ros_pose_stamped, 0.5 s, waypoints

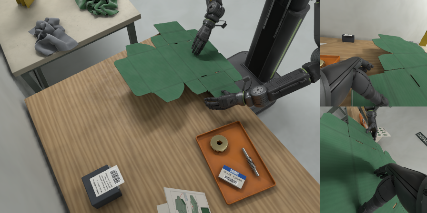R 421 -49 791, 44 -6 -90, 69 67 29, 81, tips 13 -10 102, 17 89 104, 3 90 105, -11 90 102, -24 88 86. L 540 242 819, 5 -76 -64, -100 0 -8, 81, tips 13 8 104, 17 -88 105, 3 -90 105, -11 -90 102, -24 -88 86. Base. Camera 1035 694 1872, -21 -45 -87, -85 52 -6
right_pose: {position: {x: 0.4212, y: -0.0487, z: 0.7913}, orientation: {x: 0.403, y: 0.887, z: 0.065, w: 0.218}}
right_gripper: {position: 0.0806}
right_thumb: {thumb_x: 0.0125, thumb_y: -0.0103, thumb_z: 0.1024}
right_index: {index_x: 0.0175, index_y: 0.0894, index_z: 0.1041}
right_middle: {middle_x: 0.0034, middle_y: 0.0902, middle_z: 0.1051}
right_ring: {ring_x: -0.0105, ring_y: 0.0900, ring_z: 0.1022}
right_little: {little_x: -0.0237, little_y: 0.0879, little_z: 0.0857}
left_pose: {position: {x: 0.5404, y: 0.2415, z: 0.8186}, orientation: {x: 0.628, y: -0.654, z: 0.325, w: 0.271}}
left_gripper: {position: 0.0806}
left_thumb: {thumb_x: 0.0131, thumb_y: 0.0076, thumb_z: 0.1035}
left_index: {index_x: 0.0175, index_y: -0.0882, index_z: 0.1045}
left_middle: {middle_x: 0.0031, middle_y: -0.0896, middle_z: 0.1051}
left_ring: {ring_x: -0.0105, ring_y: -0.0901, ring_z: 0.1021}
left_little: {little_x: -0.0237, little_y: -0.0879, little_z: 0.0857}
base: {forward: 0.0000, left: 0.0000, turn_left: 0.000}

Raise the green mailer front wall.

right_pose: {position: {x: 0.4242, y: -0.0487, z: 0.7889}, orientation: {x: 0.402, y: 0.889, z: 0.065, w: 0.210}}
right_gripper: {position: 0.0724}
right_thumb: {thumb_x: 0.0166, thumb_y: -0.0063, thumb_z: 0.1034}
right_index: {index_x: 0.0178, index_y: 0.0890, index_z: 0.1043}
right_middle: {middle_x: 0.0036, middle_y: 0.0897, middle_z: 0.1055}
right_ring: {ring_x: -0.0106, ring_y: 0.0899, ring_z: 0.1022}
right_little: {little_x: -0.0237, little_y: 0.0878, little_z: 0.0858}
left_pose: {position: {x: 0.5504, y: 0.2118, z: 0.8183}, orientation: {x: 0.630, y: -0.651, z: 0.321, w: 0.276}}
left_thumb: {thumb_x: 0.0103, thumb_y: 0.0058, thumb_z: 0.1033}
left_index: {index_x: 0.0177, index_y: -0.0891, index_z: 0.1042}
left_middle: {middle_x: 0.0032, middle_y: -0.0893, middle_z: 0.1053}
base: {forward: -0.0001, left: 0.0000, turn_left: 0.000}
